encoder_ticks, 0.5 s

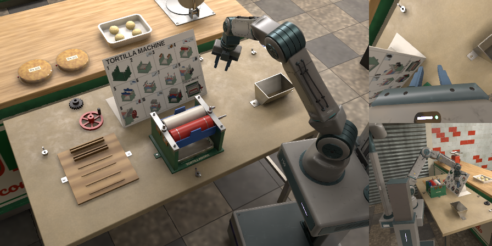R joints 40 38 -37 94 31 50 27, 305 -519 995, 8 -12 -99, -90 42 -13, 36. Torso joints 545. Base. Camera 758 671 2103, -16 -63 -76, -98 20 4
2499,2480,1627,3114,2406,2618,2355,36,545,0,0,2048

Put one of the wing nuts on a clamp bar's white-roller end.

2620,2599,1694,2878,2378,2628,2156,36,545,0,0,2048
